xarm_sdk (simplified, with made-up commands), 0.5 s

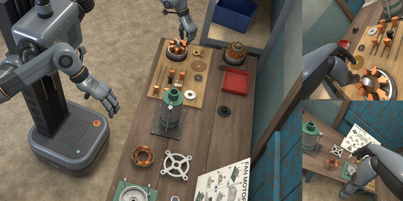R 477 -288 1184, 0 0 -100, 100 0 0, 96, tips 17 -13 122, 29 106 123, 6 107 125, -18 107 121. L 571 418 941, 1 0 -100, -90 44 -1, 17, tips 17 -23 123, 26 -69 125, 6 -44 75, -13 -40 67. Base. Camera 879 -875 2143, -20 56 -80, 91 41 5
right.set_servo_cartesian([476.9, -288.1, 1184.4, -180.0, 0.0, 90.0])
right.set_gripper_position(850)
right.move_thumb(16.8, -12.7, 121.9)
right.move_index(29.1, 105.9, 123.5)
right.move_middle(5.6, 107.0, 124.6)
right.move_ring(-18.0, 106.8, 121.1)
left.set_servo_cartesian([570.8, 417.8, 941.0, -179.4, 0.6, -116.3])
left.set_gripper_position(149)
left.move_thumb(16.8, -23.3, 123.5)
left.move_index(25.6, -69.5, 124.9)
left.move_middle(5.6, -43.8, 74.6)
left.move_ring(-13.1, -40.4, 66.7)
base.move(0.0, 0.0, 0.0)

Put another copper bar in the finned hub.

right.set_servo_cartesian([478.0, -288.3, 1184.3, -180.0, 0.0, 90.0])
left.set_servo_cartesian([608.5, 300.5, 943.3, -178.4, 7.4, -135.2])
left.set_gripper_position(154)
left.move_thumb(16.8, -22.7, 123.5)
left.move_index(26.1, -70.0, 124.9)
left.move_middle(5.6, -43.8, 74.7)
left.move_ring(-13.2, -40.6, 66.3)
